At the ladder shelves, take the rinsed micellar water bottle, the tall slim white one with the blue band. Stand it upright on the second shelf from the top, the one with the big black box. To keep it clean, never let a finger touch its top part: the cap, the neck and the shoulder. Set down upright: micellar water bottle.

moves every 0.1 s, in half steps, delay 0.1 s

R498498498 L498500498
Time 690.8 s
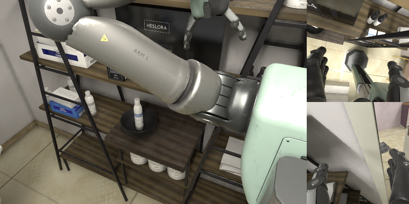C537 R729591383519525595593526474126t500425645i523574647m500574647r477574647e701625267 L540568411524594523594483470126t500576645i523426647m500426647r477426647e462528353

R498502498 L498504498
R498512498e500514500 L498514498e500514500
R498526500e502530500 L498528498e502530498
R498538500e500542500 L498540500e500542500
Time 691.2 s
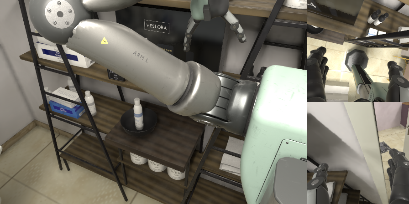C537 R729594383519525595593526474126t500425645i523574647m500574647r477574647e700627267 L540570411524594523594483470126t500576645i523426647m500426647r477426647e461530353

R498548498e494548500 L498548500e496546504
R498548498e494548498 L498548498e496546504
R498544498e496544498 L496544498e498544502
R498538498e500540500 L496540498e498542500
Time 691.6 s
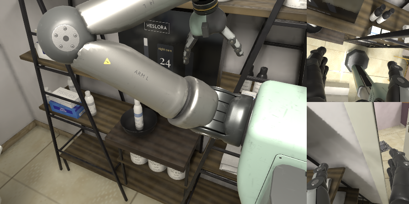C537 R729604383519525595593527474126t500425645i523574647m500574647r477574647e700637267 L540581411524594523594483470126t500576645i523426647m500426647r477426647e461539354

R498538498e500540500 L498540498e500540500
R498538500e502540500 L498538498e502540498
R498538500e502540500 L498538500e502540498
R498540498e500542500 L498542500e500542500
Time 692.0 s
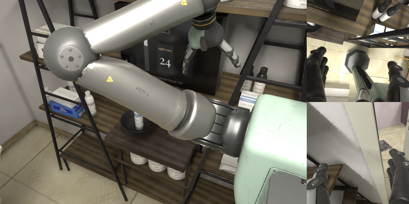C537 R729613383519525595593526474126t500425645i523574647m500574647r477574647e699646266 L540590411524594523594483470126t500576645i523426647m500426647r477426647e461549354

R498538498e500540500 L498540498e500540500
R498538498e500540500 L498538498e500540500
R498530498e506534502 L498530498e504536496
R498516500e508522501 L498520498e506524494
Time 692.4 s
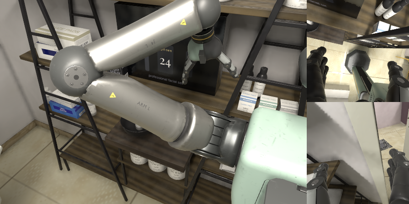C537 R729622383519525595593527474126t500425645i523574647m500574647r477574647e699655266 L540599411524594523594483470126t500576645i523426647m500426647r477426647e461558354

R498504500
hold
hold
R498500498
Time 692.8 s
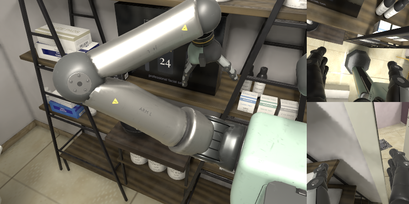C537 R729623383519525595593527474126t500425645i523574647m500574647r477574647e701657267 L540600411524594523594483470126t500576645i523426647m500426647r477426647e462561353

hold
L492502503498498498500t500498500i500501500m500501500r500501500
L479508514495490492500t500495502i500503501m500503501r500503501
L464516527491482485500t500498500i500502500m500502500r500502500e476534506
